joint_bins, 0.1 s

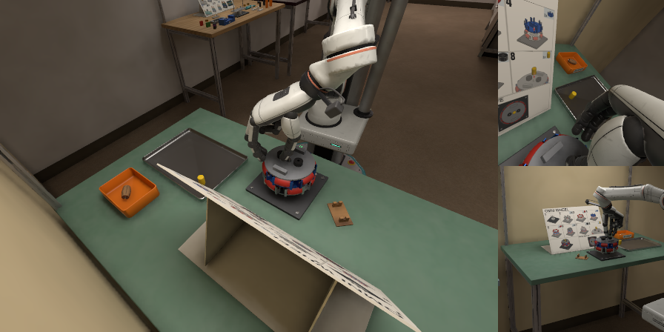R joints -15 15 82 -68 101 61, 644 21 128, -1 0 -100, 29 -96 0, 35, tips 21 37 177, 33 93 178, 9 93 178, -14 57 94, -30 55 85. Torso joints 299. Camera 1068 231 555, -59 -40 -71, -52 85 -5

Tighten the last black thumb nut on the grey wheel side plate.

131 126 131 129 125 128 44 128 128 128 128 128 128 128 128 128 128 128 128 128 128 128 128
